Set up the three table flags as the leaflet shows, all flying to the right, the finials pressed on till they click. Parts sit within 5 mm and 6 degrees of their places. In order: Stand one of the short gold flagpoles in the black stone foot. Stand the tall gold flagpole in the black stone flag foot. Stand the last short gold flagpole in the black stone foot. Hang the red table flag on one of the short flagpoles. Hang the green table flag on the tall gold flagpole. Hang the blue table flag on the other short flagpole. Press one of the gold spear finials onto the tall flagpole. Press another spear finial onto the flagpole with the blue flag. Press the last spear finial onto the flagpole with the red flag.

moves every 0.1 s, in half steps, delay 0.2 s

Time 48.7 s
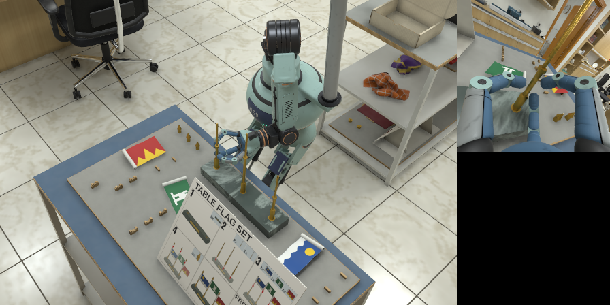C546 R494786526406506465465504594028t500478633i519511633m481511632e542697560

hold
R504500502
R508498503
R525492508
R548484517500502500500
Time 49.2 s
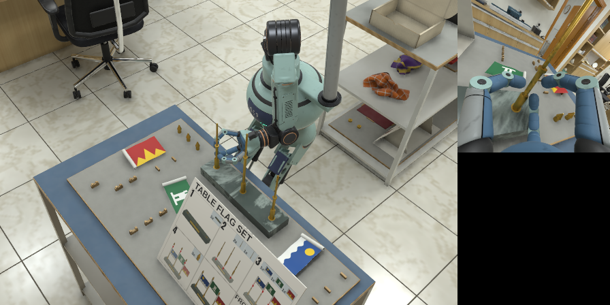C546 R495786527407506465465504594029t500477632i519511633m481511632e543697560

R538478540491512493500
R499476574480530480500
R457478595485540473500
R433482593505538473500
R425484578532524477500
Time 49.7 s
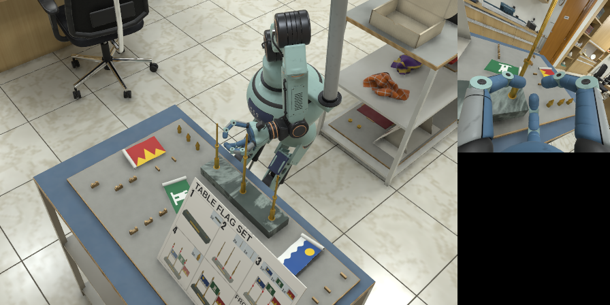C546 R497781542403516481483516597029t500477632i519511632m481511632e546687569

R427484556560502482500
R431482537579484486500
R438482526583474490500
R443482518584468494500
R445482510584462494500
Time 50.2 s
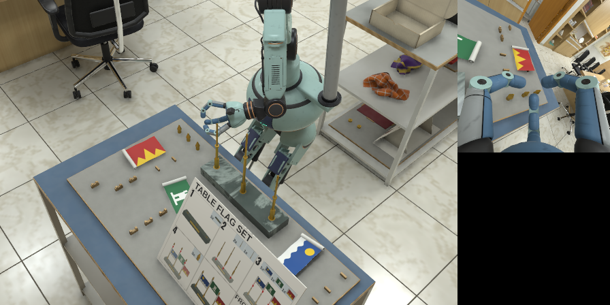C546 R477777556406534496483463591029t500477632i519511632m481511632e534675588

R446484499582456494500
R446488487580448494500
R451492469574442495500
R451492451570434493500
R456492440564428494500
